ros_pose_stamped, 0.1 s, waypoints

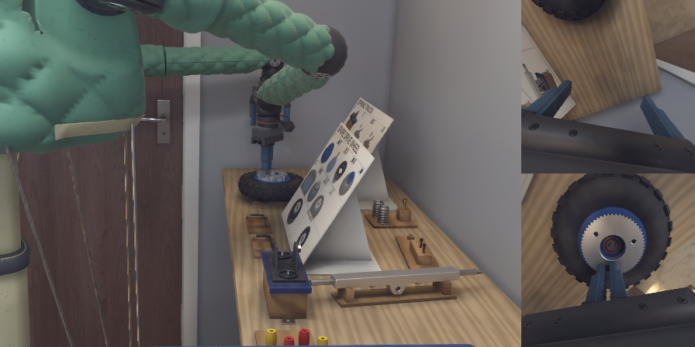R 765 323 93, 0 0 -100, -91 -41 0, 7. L 887 488 182, 0 0 -100, -41 91 0, 110. Base. Camera -413 -1347 591, 55 80 -25, 83 -56 3
right_pose: {position: {x: 0.7653, y: 0.3225, z: 0.0931}, orientation: {x: 0.839, y: -0.543, z: 0.000, w: 0.002}}
right_gripper: {position: 0.0071}
left_pose: {position: {x: 0.8866, y: 0.4884, z: 0.1819}, orientation: {x: -0.212, y: 0.977, z: 0.000, w: 0.001}}
left_gripper: {position: 0.1100}
base: {forward: 0.0000, left: 0.0000, turn_left: 0.000}

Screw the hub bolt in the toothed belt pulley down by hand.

right_pose: {position: {x: 0.7652, y: 0.3233, z: 0.0935}, orientation: {x: 0.551, y: -0.834, z: 0.000, w: 0.001}}
right_gripper: {position: 0.0002}
left_pose: {position: {x: 0.8866, y: 0.4881, z: 0.1813}, orientation: {x: -0.212, y: 0.977, z: 0.001, w: 0.002}}
base: {forward: -0.0003, left: -0.0006, turn_left: 0.001}
